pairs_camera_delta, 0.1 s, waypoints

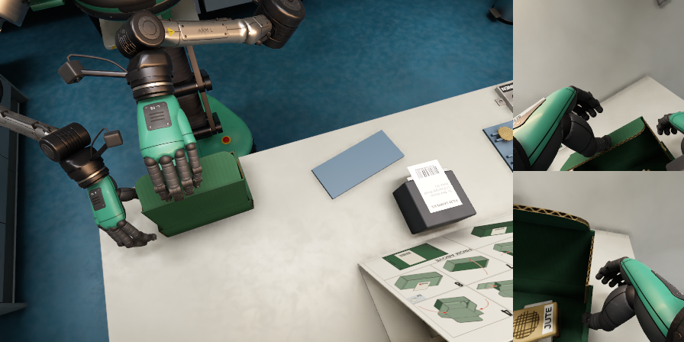R -231 105 646, 50 36 79, 8 89 -45, 63, tips 16 8 124, 21 86 125, 4 85 126, -13 86 121, -28 89 109. L -145 17 496, 3 69 72, -30 -68 67, 42, tips 15 -18 124, 21 -76 125, 4 -76 126, -13 -76 122, -28 -78 109. Base. Camera 1565, -2 -40 -92

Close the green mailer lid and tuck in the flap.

R: position x=+0 y=+6 z=+15 rotation rx=-0.9 ry=-1.2 rz=+0.4 grip=+4 thumb thumb_x=-11 thumb_y=-3 thumb_z=-1 index index_x=+0 index_y=+0 index_z=+0 middle middle_x=+0 middle_y=+0 middle_z=+0 ring ring_x=+0 ring_y=+0 ring_z=+0 little little_x=+0 little_y=-1 little_z=+0 | L: position x=+1 y=+12 z=+27 rotation rx=+7.8 ry=-2.5 rz=+0.9 grip=-1 thumb thumb_x=+0 thumb_y=+0 thumb_z=+0 index index_x=+0 index_y=+0 index_z=+0 ring ring_x=+0 ring_y=+0 ring_z=+0 little little_x=+0 little_y=+0 little_z=+0 | base forward=+0 left=+0 turn_left=+0.0
